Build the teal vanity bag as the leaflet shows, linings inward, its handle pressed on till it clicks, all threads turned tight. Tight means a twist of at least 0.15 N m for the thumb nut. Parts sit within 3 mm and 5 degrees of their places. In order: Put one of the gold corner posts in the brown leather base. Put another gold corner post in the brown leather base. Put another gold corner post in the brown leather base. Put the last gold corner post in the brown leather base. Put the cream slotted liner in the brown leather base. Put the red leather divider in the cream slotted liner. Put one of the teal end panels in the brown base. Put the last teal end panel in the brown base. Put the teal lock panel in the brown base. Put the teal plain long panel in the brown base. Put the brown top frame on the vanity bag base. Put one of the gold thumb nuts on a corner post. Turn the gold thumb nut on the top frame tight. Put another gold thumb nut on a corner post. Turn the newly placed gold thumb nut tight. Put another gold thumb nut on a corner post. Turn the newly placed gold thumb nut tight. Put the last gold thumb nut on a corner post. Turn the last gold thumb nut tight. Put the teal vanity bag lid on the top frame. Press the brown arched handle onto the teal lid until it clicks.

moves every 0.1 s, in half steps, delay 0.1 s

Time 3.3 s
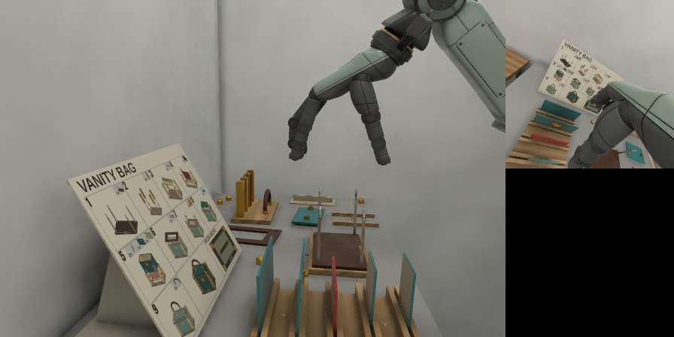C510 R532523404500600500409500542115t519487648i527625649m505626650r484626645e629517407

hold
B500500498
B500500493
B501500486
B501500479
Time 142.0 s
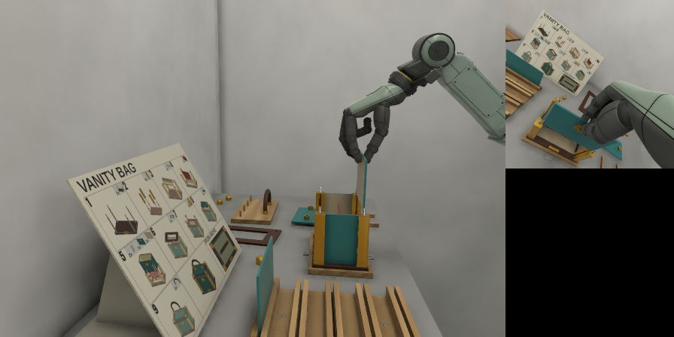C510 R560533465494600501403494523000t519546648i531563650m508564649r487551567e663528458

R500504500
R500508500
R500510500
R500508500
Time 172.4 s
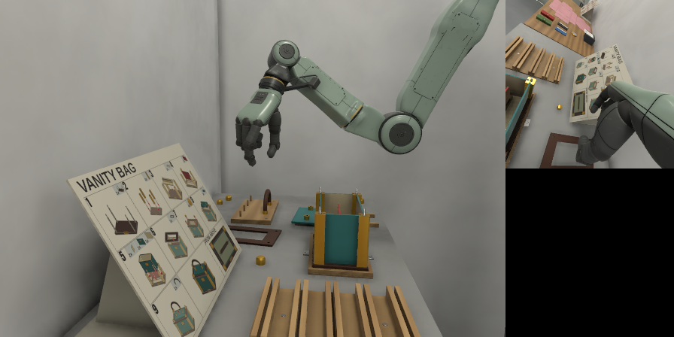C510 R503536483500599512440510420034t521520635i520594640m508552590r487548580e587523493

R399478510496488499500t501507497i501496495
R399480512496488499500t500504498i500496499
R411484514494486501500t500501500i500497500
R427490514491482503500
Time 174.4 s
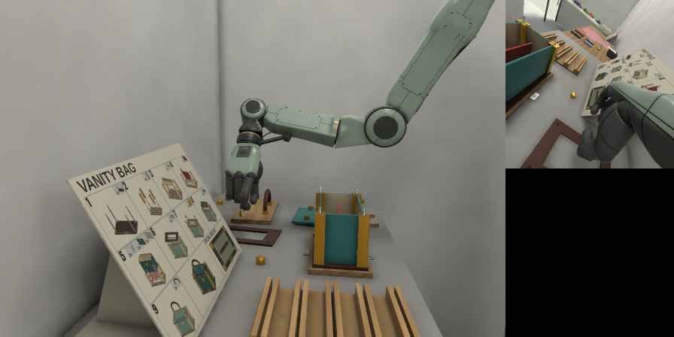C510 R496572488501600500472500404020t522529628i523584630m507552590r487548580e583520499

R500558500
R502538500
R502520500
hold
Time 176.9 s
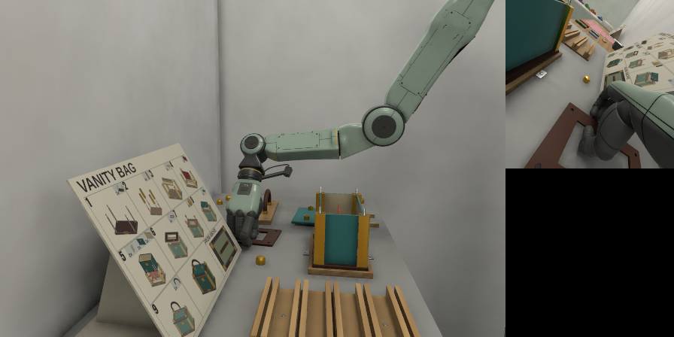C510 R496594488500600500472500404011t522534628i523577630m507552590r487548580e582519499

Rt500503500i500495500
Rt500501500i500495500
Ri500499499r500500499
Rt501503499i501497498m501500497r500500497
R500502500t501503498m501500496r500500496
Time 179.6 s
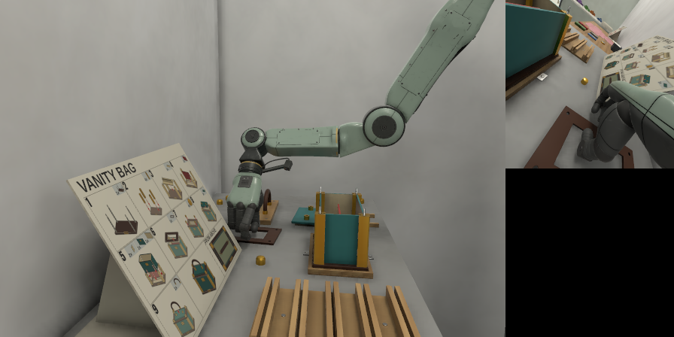C510 R495587491499600497472497404022t522529629i522586630m508552589r487548579e580518501

R455484513489500502500i500498500
R479518507494502501500
R494518501i500499500
R500504500500500502500
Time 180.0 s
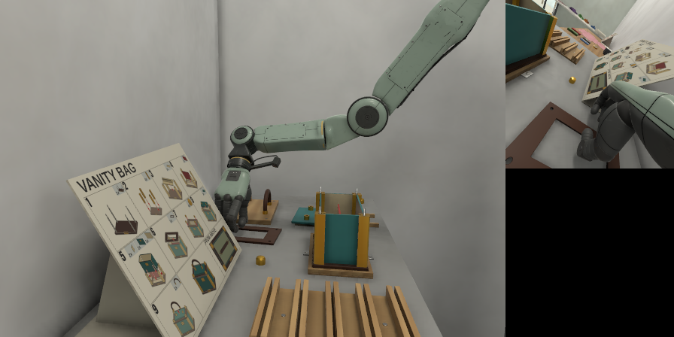C510 R488587492498600491471491405020t522529629i522584630m508552589r487548580e573513504

hold
hold
hold
hold
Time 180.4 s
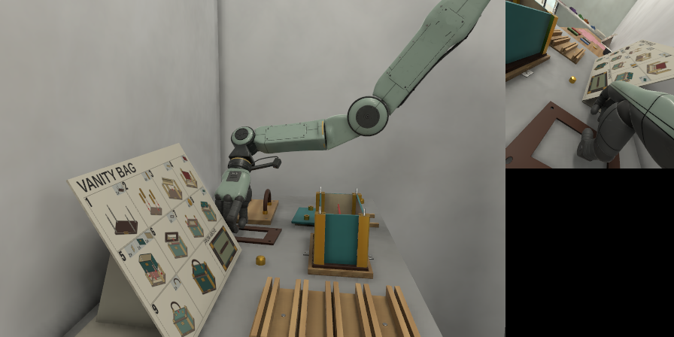C510 R488587492498600491472491404020t522529629i523584630m508552589r487548580e574514504

R500500500
hold
hold
R500516500500498500500
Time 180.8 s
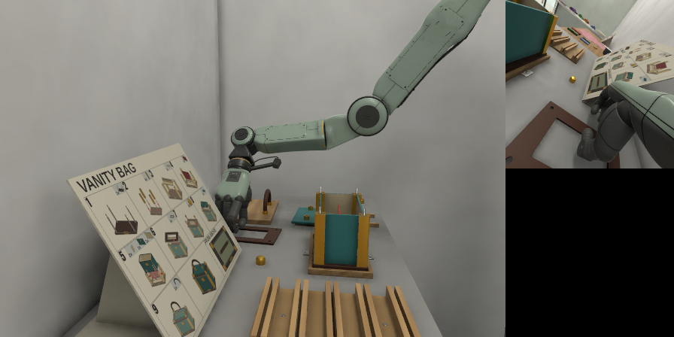C510 R488587492498600491472491404020t522529629i523584630m508552589r487548580e574513504

R498530500502496500500
R498536500502496500500
R500534500
R502520500
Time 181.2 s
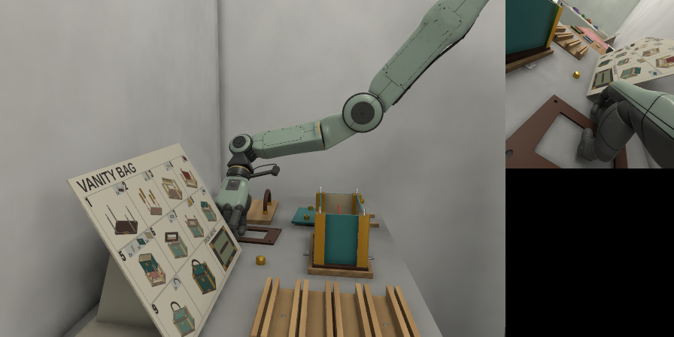C510 R488594492498600492474492404020t522529629i523584630m508552589r487548580e571511505

R502508500
hold
Rt500498502
Rt500500502i500498500
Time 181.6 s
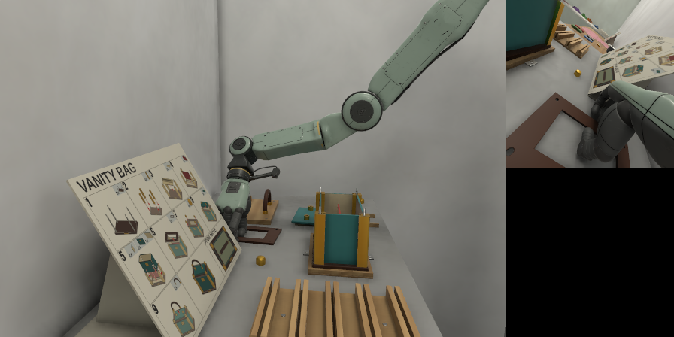C510 R488594492498600493474492404019t522530627i523584630m508552589r487548580e570511505

Rt500503501i501495500
hold
Rt500503501i501495500
Rt500503501i500495500
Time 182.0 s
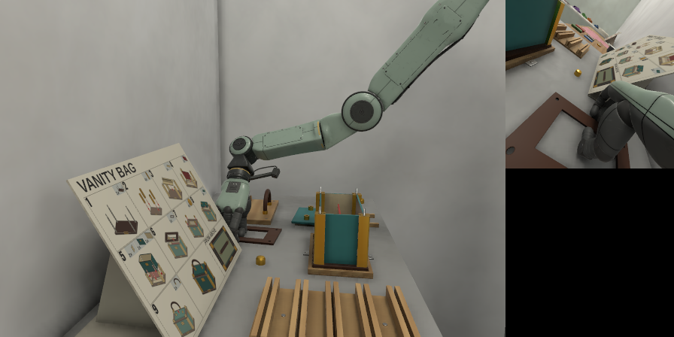C510 R488595492498600493474493404016t522531627i523579630m508552589r487548580e570511505

Ri500495500
Rt500503501i500495500
Rt500503501i501495500
Rt500502501i500501500
Rt500501500i500498499
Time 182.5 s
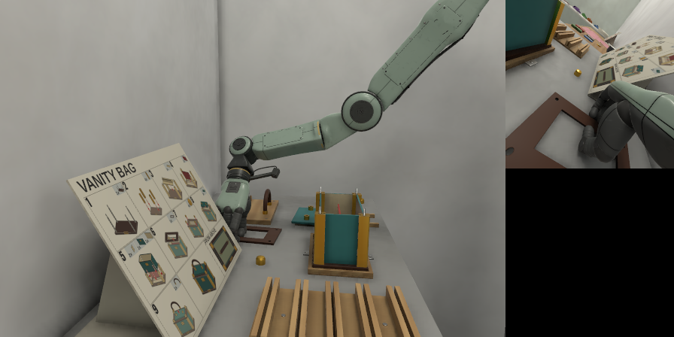C510 R488594492498600493474492404009t522535628i524574631m508552589r487548580e570511505

Rt500502500i500496498m500500497r500500497
R500506498m500500496r500500496
R500504498t500502500i501495498
Ri501494498m500500496r500500497
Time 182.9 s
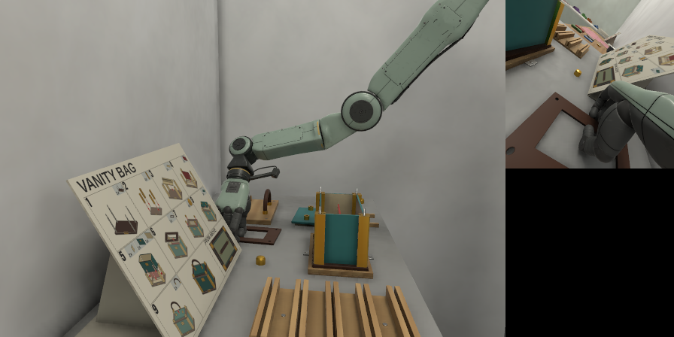C510 R488594492498600493474492404009t522536628i524575631m508552586r487548576e570510505

R500502498t500503499m500500496r500500497
R502500498m500500496r500500497
R502496498m500500496r500501497
R500490498i501494497m500500496r500501497
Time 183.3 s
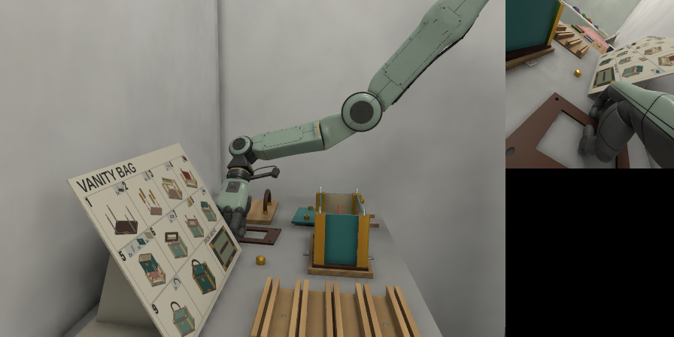C510 R488594492498600493474492404009t522536629i524574631m508553581r487548573e570511505

R500482500
R502468500m500501497r500501497
R502454500
R498444500
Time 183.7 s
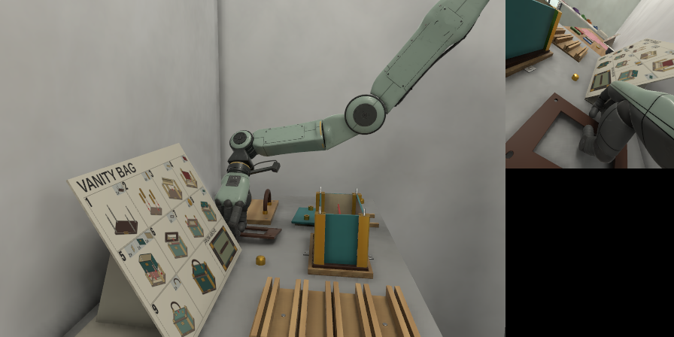C510 R488587492498600492474492404009t522535629i524574630m508553577r487550569e573513504

R500442500i501495498m500501499r500502498
R500442500
R500442500
R500440500
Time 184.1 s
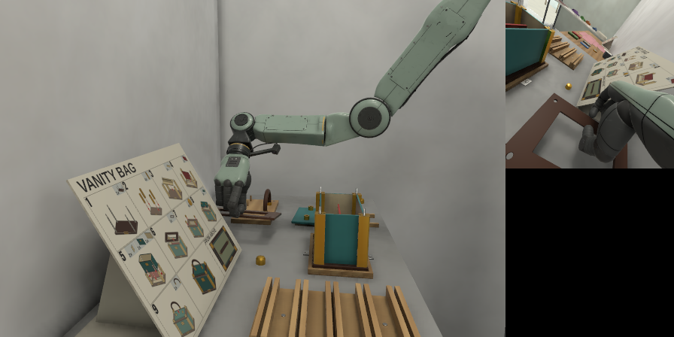C510 R488574492497600492474492404010t522535629i524574630m508554576r487552567e575515503

R500442500
R502446498498502498500
R507450497500506498500
R513454494500510498500
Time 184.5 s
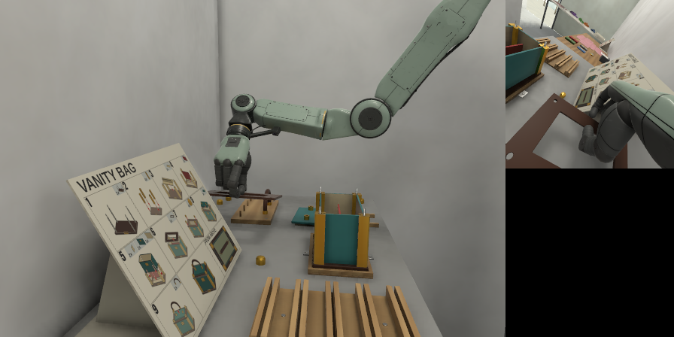C510 R489562492498600492472492404010t522535629i524574630m508554576r487552567e576515503

R518462491501514496500
R522468487501520496500
R527474486501524496500
R529476484501526496500
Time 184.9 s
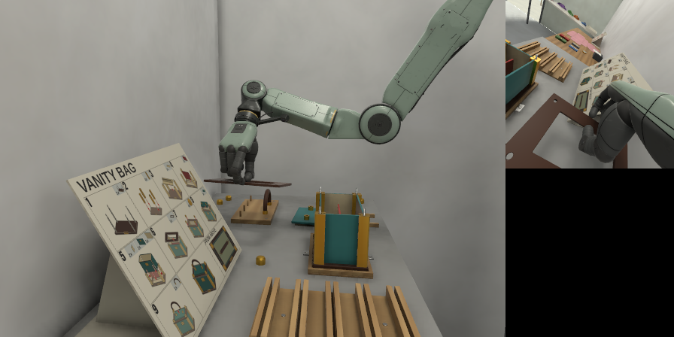C510 R493555490499600493460493409010t522535629i524574630m508554576r487552567e580518501

R529476484501526496500
R529478484501524496500
R529480484501524496500
R529484484501526496500
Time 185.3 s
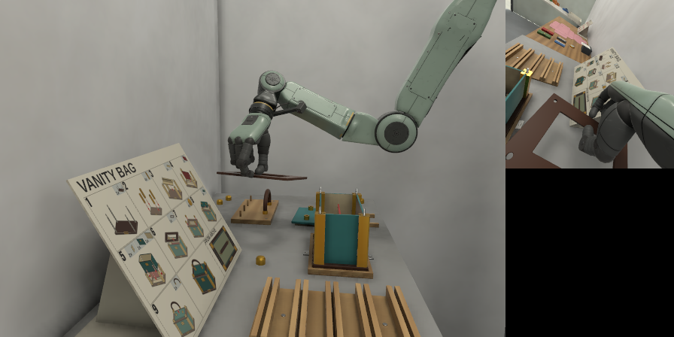C510 R500550486500600494443495418010t522535629i524574630m508554576r487552567e590523498

R529484484501526496500
R529484484501526496500
R529486484500526498500t500504497i500496499
R531490485502524498500
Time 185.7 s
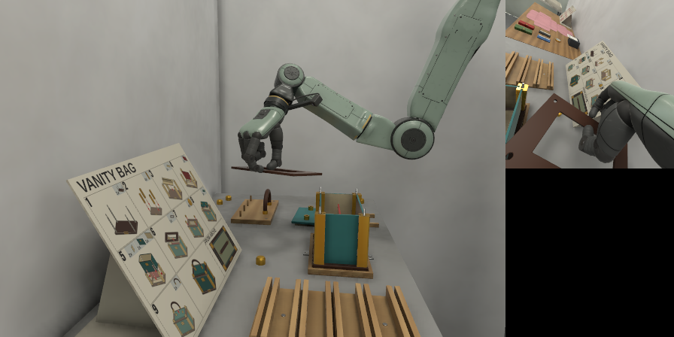C510 R506546483501600494427497432010t522535629i524574630m508554576r487552567e598527495

R531492485503524496500
R529494484501526496500
R529496484501526496500
R529498484503526496500
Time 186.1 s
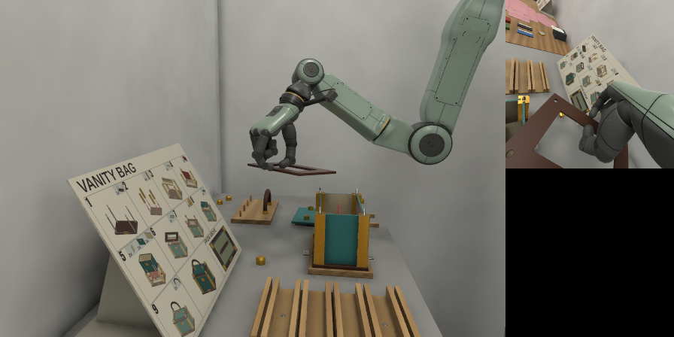C510 R514544479503600495413500450009t522536629i524574631m508554576r487552567e610530490

R529500484503526496500
R529502484503524496500
R529504484503524496500
R529506484503526496500
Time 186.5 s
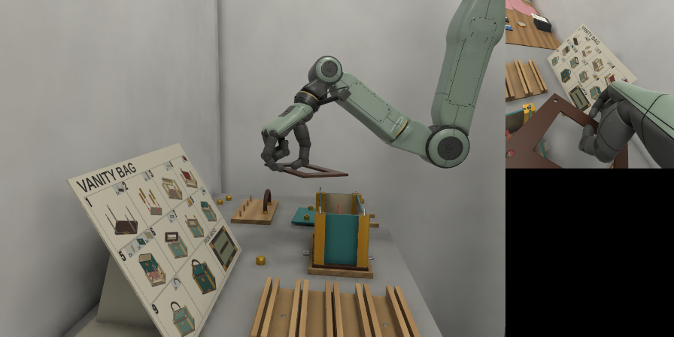C510 R520545476504600496405503468009t522536629i524574631m508554576r487552567e618532488

R531508485502526498500
R531510485502524498500
R529510484503524496500
R529512484503526496500
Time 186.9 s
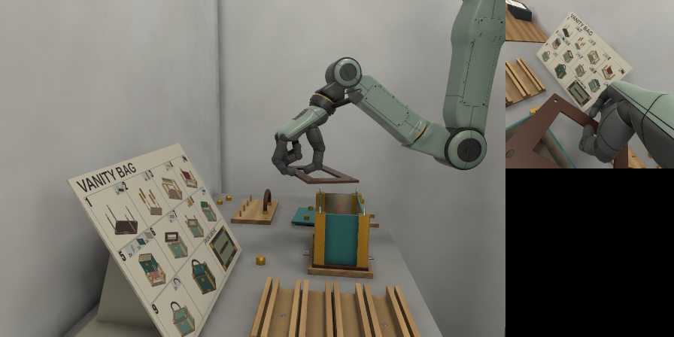C510 R526547473505600497401504485009t522536629i524574631m508554576r487552567e625532487

R529514484503526496500
R529514484503524496500
R529514484502524498500
R524514488502520498500
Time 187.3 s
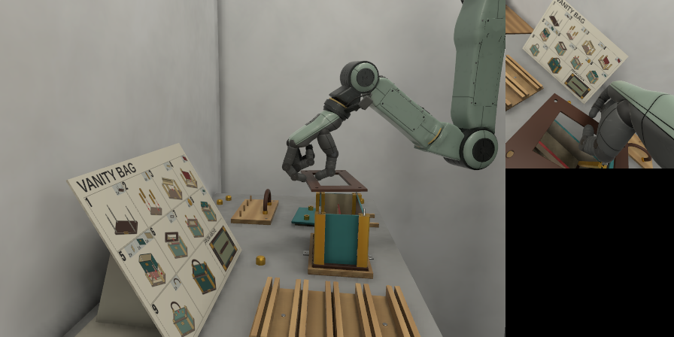C510 R533550469506600498400506508009t522536629i524574631m508554576r487552567e634533488

R520512491503516496500
R511508494500512498500
R507504495500506500500
R504500499500502498500
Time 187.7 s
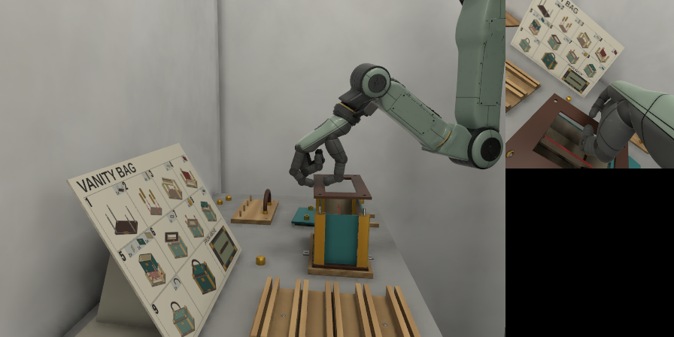C510 R536552468507600498402507517009t522536629i524574631m508554576r487552567e636532489

hold
R498500500500500500500
hold
R500500500
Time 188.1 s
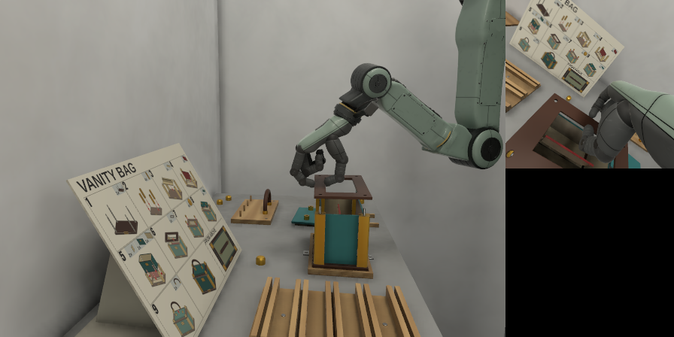C510 R537552467507600498402507517009t522536629i524574631m508554576r487552567e636532489

hold
hold
R502508502498502502500
R503516505497502504500
R504518503
